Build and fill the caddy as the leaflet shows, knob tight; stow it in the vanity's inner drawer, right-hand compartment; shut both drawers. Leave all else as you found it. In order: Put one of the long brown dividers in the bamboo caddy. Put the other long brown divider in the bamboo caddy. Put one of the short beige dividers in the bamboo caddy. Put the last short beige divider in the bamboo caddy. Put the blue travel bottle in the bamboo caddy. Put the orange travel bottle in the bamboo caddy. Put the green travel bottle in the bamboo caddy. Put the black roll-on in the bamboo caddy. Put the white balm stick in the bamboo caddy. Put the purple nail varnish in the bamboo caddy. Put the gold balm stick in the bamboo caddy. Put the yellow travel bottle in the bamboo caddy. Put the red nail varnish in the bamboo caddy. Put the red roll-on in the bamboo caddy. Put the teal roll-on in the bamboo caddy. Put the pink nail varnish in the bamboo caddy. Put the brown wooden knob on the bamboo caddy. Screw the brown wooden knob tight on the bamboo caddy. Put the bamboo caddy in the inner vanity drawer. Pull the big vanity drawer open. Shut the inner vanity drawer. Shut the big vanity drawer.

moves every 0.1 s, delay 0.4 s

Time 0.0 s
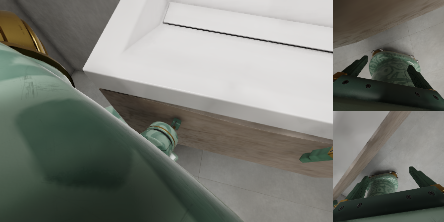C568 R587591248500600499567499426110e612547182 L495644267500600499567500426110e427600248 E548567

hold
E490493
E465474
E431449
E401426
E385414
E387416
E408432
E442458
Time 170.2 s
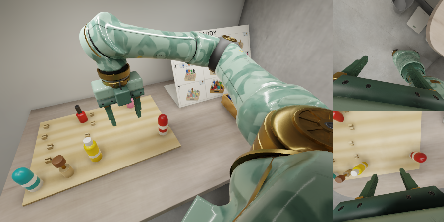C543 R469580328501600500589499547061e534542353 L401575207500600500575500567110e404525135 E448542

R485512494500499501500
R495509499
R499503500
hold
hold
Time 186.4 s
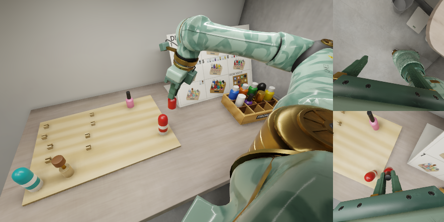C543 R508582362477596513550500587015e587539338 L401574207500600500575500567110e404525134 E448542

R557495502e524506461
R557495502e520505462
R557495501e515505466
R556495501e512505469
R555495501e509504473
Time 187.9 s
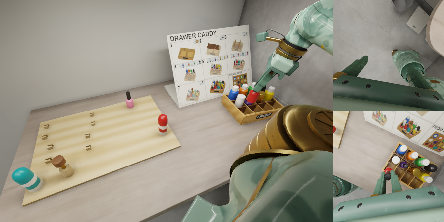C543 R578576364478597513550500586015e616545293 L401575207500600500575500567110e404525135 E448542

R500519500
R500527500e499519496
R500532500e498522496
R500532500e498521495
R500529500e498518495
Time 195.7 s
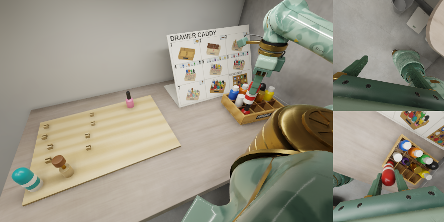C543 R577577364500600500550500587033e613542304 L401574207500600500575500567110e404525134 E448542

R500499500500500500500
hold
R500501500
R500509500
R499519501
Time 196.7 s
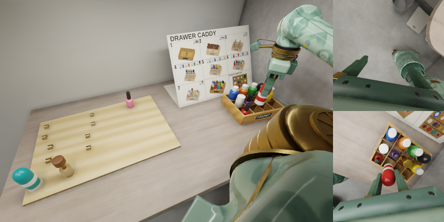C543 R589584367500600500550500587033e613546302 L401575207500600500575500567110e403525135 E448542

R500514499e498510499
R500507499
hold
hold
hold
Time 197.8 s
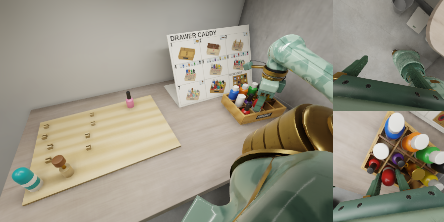C543 R589599367501600500550500587043e612558300 L401574207500600500575500567110e404525135 E448542

R500471499e502483503
R499459499e503476503
R488460495500500500518e502474504
R470474488500500500500e501479503
R455488483e500484504
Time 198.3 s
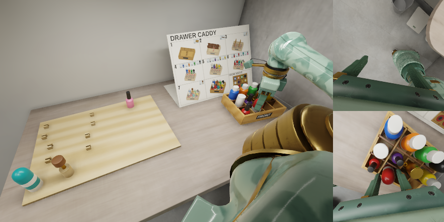C543 R589596367500600500550500587043e613555301 L401574207500600500575500567110e404524134 E448542

R450496480e497487509
R449499479e495490513
R448500479e493491517
R448500479e490490521
R448501479e488492525
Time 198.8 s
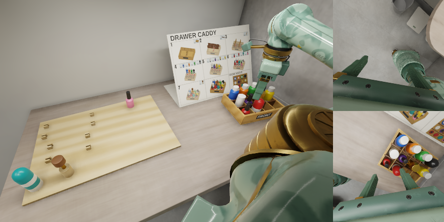C543 R577581363501600501550499587061e613544303 L401574207500600500575500567110e404524134 E448542

R448501480e482494531
R448500480e479495534
R447500479500500501500e472498538
R447500479
R448500479
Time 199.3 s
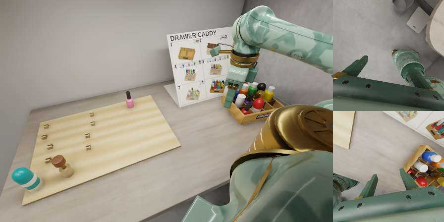C543 R549581352501600500550499587061e609539313 L401575207500600500575500567110e404524135 E448542

R448500479
R448500479
R448500480
R448499480
R448499479
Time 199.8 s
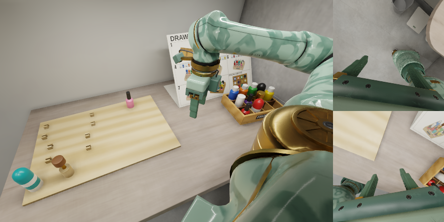C543 R521581341501600500550499587061e592537334 L401575207500600500575500567110e404524135 E448542

R447500479e438500517
R448500479
R448499479
R448499480
R449500480
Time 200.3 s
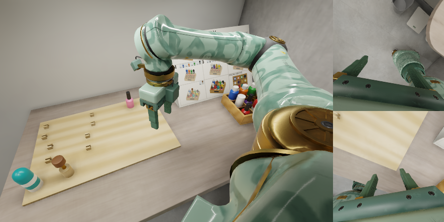C543 R493581330501600500550500587061e561541350 L401575207500600500575500567110e404524135 E448542

R449500479
R448500479e445502486
R447499479e447503482
R448499479e450501479
R449500480e452501475
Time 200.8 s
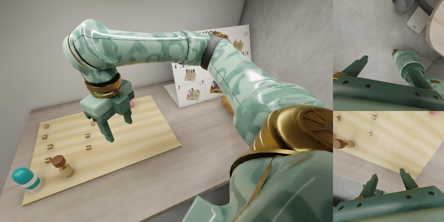C543 R466581319501600500550500587061e528539352 L401574207500600500575500567110e404524135 E448542

R449500480e455501472
R448499480e455501467
R449500480
R451500481
R461504484
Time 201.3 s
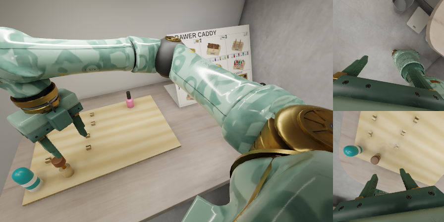C543 R438581308502600500550500587061e500539342 L401574207500600500575500567110e404524135 E448542

R476510490
R488511496
hold
hold
hold
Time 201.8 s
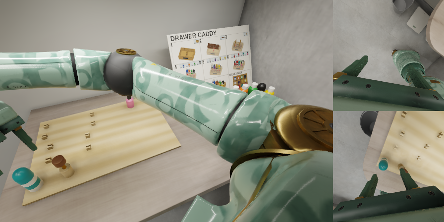C543 R412582297502600499550500587061e478540323 L401575207500600500575500567110e404524135 E448542

R501508499
R502518498
R501525498
R501526499
R501523500
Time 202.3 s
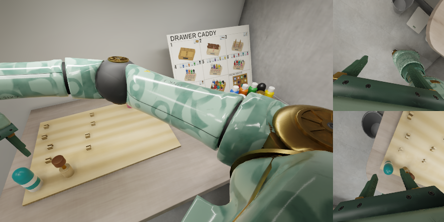C543 R409585296500600500550500587061e476542320 L401575207500600500575500567110e404525135 E448542

R501517500
R500508500
hold
hold
R501499500500500500460
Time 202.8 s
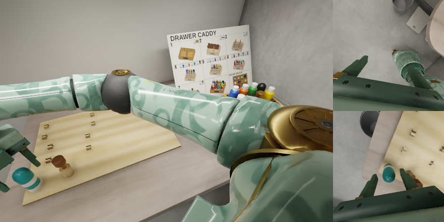C543 R409597296500600500550500587061e477549320 L401575207500600500575500567110e404525135 E448542

R501500500500500500460
R500500500500500500460
R500500500500500500490
R500498500500500500490
R501489500500500500490
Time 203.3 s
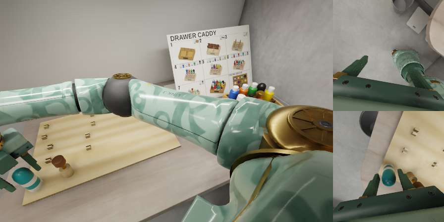C543 R409599296500600500550500587036e477551320 L401575207500600500575500567110e404525135 E448542

R501478499e499490501
R501464499
R503454501
R515455506
R530465511
R543481517
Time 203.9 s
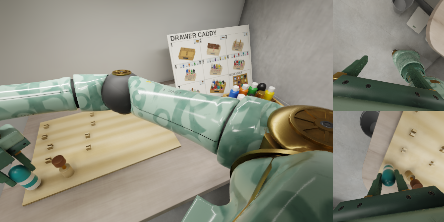C543 R409594296500600500550500587033e477548320 L401574207500600500575500567110e404524134 E448542

R550493520e539496537
R553499520500500499500e542501535
R553500519e544500531
R553500520e547498528
R552500520e548499524
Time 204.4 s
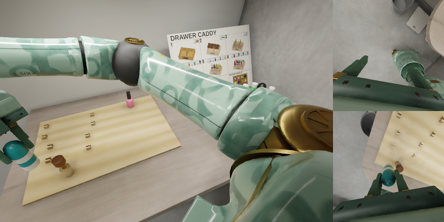C543 R421575300499600500550500587033e485535330 L401574207500600500575500567110e404525134 E448542

R553500520e551500521
R553500519e552501517
R554500519e554502513
R553501520
R553500520
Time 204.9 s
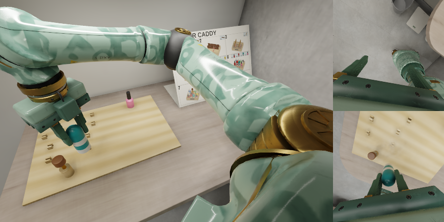C543 R448575311499600500550500587033e510536347 L401575207500600500575500567110e404525134 E448542

R553500520
R553500519
R553500519
R553500520
R553500520
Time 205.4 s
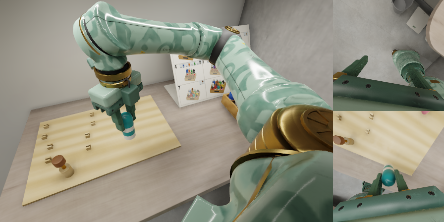C543 R477575322499600500550500587033e540536353 L401574207500600500575500567110e404525134 E448542

R553500519
R553500519
R552500520
R552500520
R553500520
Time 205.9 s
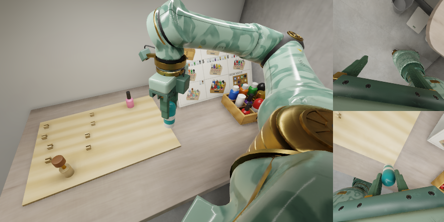C543 R505575333499600500550500587033e574538345 L401574207500600500575500567110e404525134 E448542

R553500520
R553500520
R553500519
R552500519
R553500520e513498473
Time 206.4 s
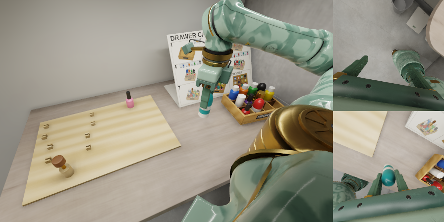C543 R533575343499600500550500587033e600538325 L401574207500600500575500567110e404525134 E448542

R554500520500501499500e510495477
R554499520e507497482
R553499520500500499500e504502489
R552500520e503501492
R551500519e502499494
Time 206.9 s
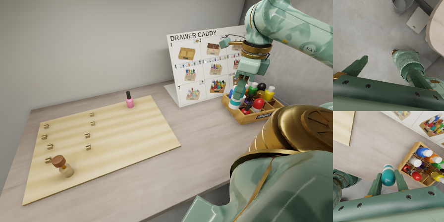C543 R560575354499600500550500587033e612540307 L401575207500600500575500567110e404525134 E448542

R548499518e500501499
R538499514e499504503
R526500510
R514500505
hold
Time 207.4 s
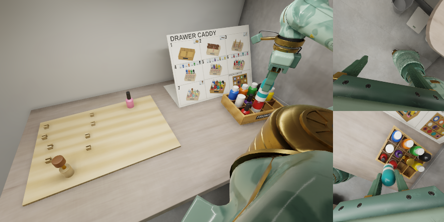C543 R588575365499600499550501587033e614540301 L401575207500600500575500567110e403525134 E448542

hold
hold
R501507501
R501515502
R500523502
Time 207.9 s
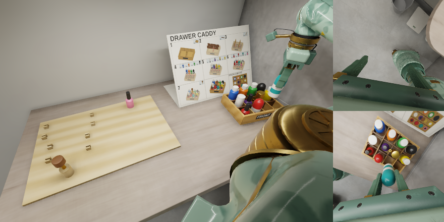C543 R600575370500600500550500587033e614541302 L401575207500600500575500567110e404525135 E448542

R500527501e499520499
R500529500e499521497
R500529500e499519496
R500526500e498519498
R500523500
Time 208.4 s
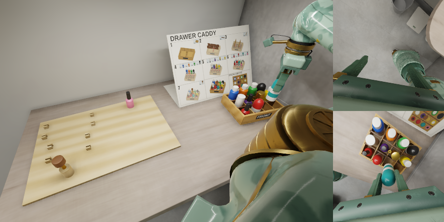C543 R600581370500600500550500587033e614544302 L401575207500600500575500567110e404525135 E448542

R500518499
R500512499
R500505500
hold
hold
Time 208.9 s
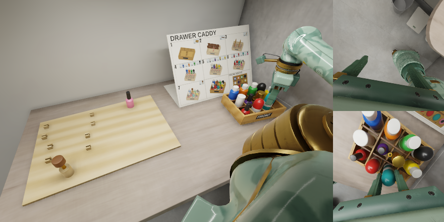C543 R600596371500600500550500587033e613555301 L401574207500600500575500567110e404525134 E448542

R501501500500500500510
hold
hold
hold
R500497499
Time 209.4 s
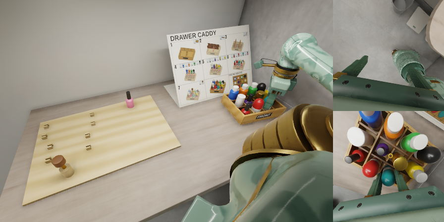C543 R600599371500600500550500587033e613556300 L401575207500600500575500567110e404525135 E448542

R500489499
R500479500
R499466500e502480504
R496459500500500500497e501476507
R479467501e499478509
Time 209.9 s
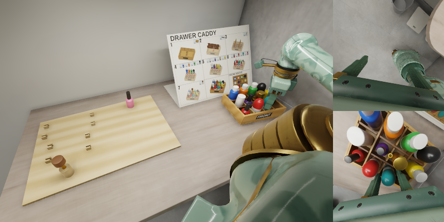C543 R600599370500600500550500587043e613556300 L401574207500600500575500567110e404524134 E448542

R460481503e496482514
R450492504e493486519
R447498504e491491521
R447500504e489493523
R446500504e485494528
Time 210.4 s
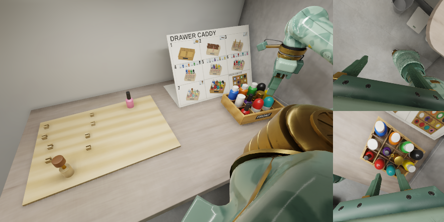C543 R594582371500600501550499587040e613546303 L401575207500600500575500567110e403524135 E448542

R447500504e484494527
R447500504e480496530
R447500504
R446499504
R447500504
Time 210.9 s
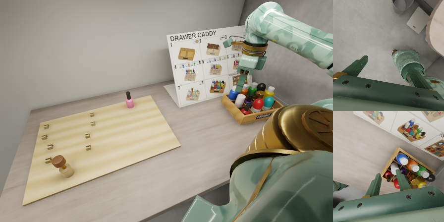C543 R565581373501600500550499587040e608541315 L401575207500600500575500567110e404525135 E448542

R447500505
R447500504
R447500504
R447499504
R447499504
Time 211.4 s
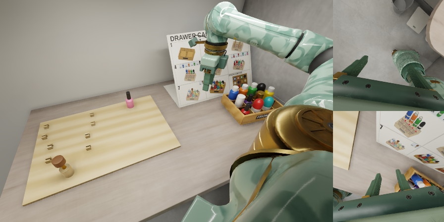C543 R536581375501600500550500587040e594539331 L401575207500600500575500567110e404525135 E448542

R447499504
R447499505e454499517
R448499505e455497513
R448499504
R447500504
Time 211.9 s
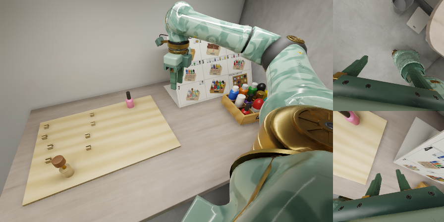C543 R506581377501600499550500587040e573540346 L401575207500600500575500567110e404525135 E448542

R447500505
R450500505
R454501504
R468506503
R484511502
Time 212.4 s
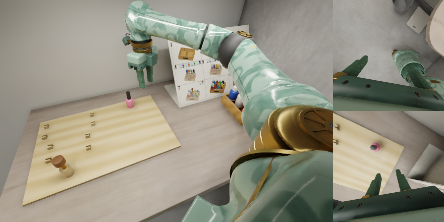C543 R478582380501600499550500587040e546539353 L401575207500600500575500567110e404524135 E448542

R496508502
hold
hold
R500499500
R500501500
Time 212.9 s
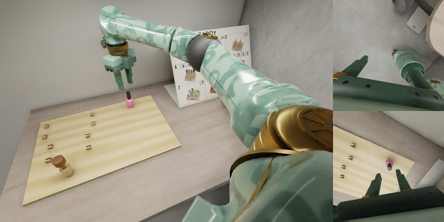C543 R460585381501600500550500587040e525540352 L401575207500600500575500567110e404524135 E448542

R501508501
R502515501
R502521501
R501524500
R501521499
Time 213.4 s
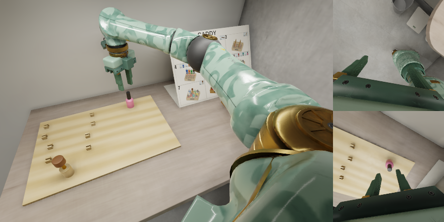C543 R460586381500600500550500587040e525541352 L401575207500600500575500567110e404525135 E448542

R500516499
R500509500
hold
hold
R501499499500500500460
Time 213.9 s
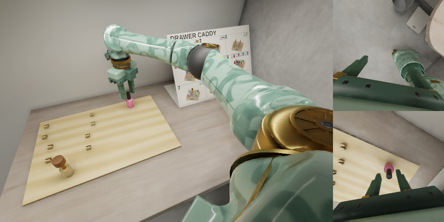C543 R460597381500600500550500587040e526546352 L401575207500600500575500567110e404525134 E448542

hold
hold
hold
R500498500
R500489500
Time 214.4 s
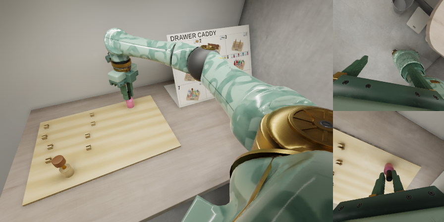C543 R460599382500600500550500587015e526547351 L401575207500600500575500567110e404525135 E448542

R501477500
R505464500
R511457499
R528466498
R546481497
R555492496
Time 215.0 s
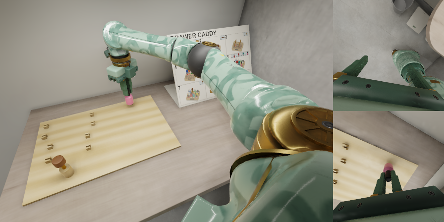C543 R461592382500600500550500587015e526545352 L401575207500600500575500567110e404525134 E448542

R556495496
R556496496
R557496496
R557497496
R557497497
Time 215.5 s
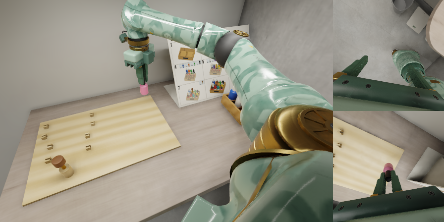C543 R480580380500600501550499587015e543539353 L401575207500600500575500567110e403525134 E448542

R557497496
R557497496
R557497496
R557496496
R557496497
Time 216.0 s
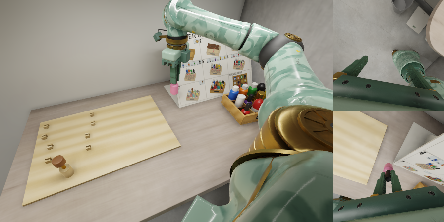C543 R511578379500600500550500587015e571539347 L401575207500600500575500567110e404525134 E448542

R557497497e532504471
R557497496
R556497496
R557497496
R556496496
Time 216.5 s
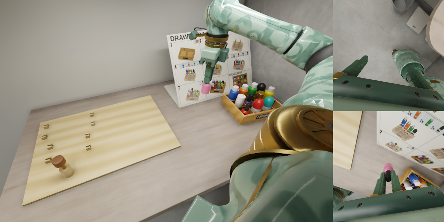C543 R541576377500600500550500587015e593538333 L401575207500600500575500567110e404525134 E448542

R556497496
R556497496
R556496497e512496476
R555496497
R554496496
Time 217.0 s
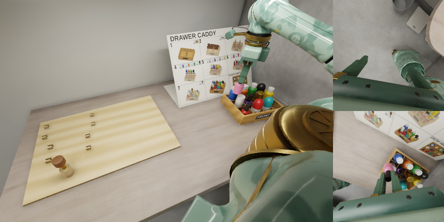C543 R571575375500600500550500587015e606540317 L401575207500600500575500567110e403525135 E448542

R550497496e505498488
R539498497e503497493
R526498499
R513499500
R504499500
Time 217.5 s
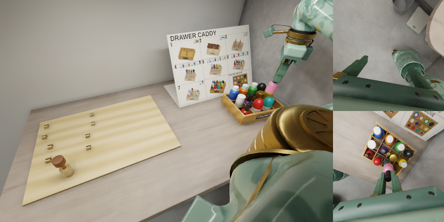C543 R601573373500600500550500587015e612539305 L401574207500600500575500567110e404525134 E448542

hold
hold
R500508500
R500517501
R500524502
